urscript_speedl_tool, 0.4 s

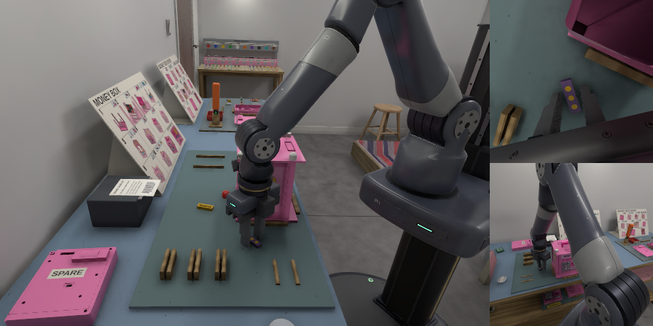R 30 422 505, 0 100 0, 73 0 68, 28. Base. Camera 443, 2 44 90, 100 -4 0

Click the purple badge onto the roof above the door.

speedl(in_tool([-0.002, -0.001, 0.001, 0.00, 0.00, 0.00]), a=5)
rq_move(235)
set_base([0.000, 0.000, 0.000])
